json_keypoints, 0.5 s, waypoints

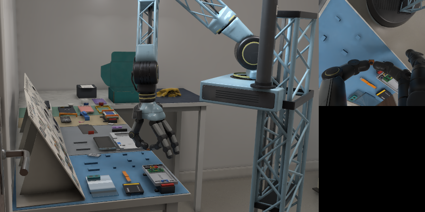R 271 426 868, -8 1 -100, -100 -2 8, 6, tips 0 -17 158, 30 94 176, 0 13 160, -30 100 175. Base. Camera -504 1652 1336, 50 -84 -21, -85 -52 3
{"arm": {"points": [280.7, 425.8, 987.7, 284.0, 426.7, 867.0, 257.6, 426.1, 869.2], "thumb": [0.0, -17.0, 158.1], "index": [30.3, 94.2, 175.9], "middle": [0.0, 12.7, 160.1], "ring": [-30.3, 99.7, 174.7]}, "base": [0.0, 0.0, 0.000]}

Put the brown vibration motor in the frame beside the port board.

{"arm": {"points": [165.8, 520.5, 988.8, 164.4, 520.7, 868.4, 148.1, 509.2, 870.3], "thumb": [0.0, -12.7, 155.5], "index": [30.3, 94.3, 175.8], "middle": [0.0, 5.4, 156.4], "ring": [-30.3, 99.5, 174.9]}}
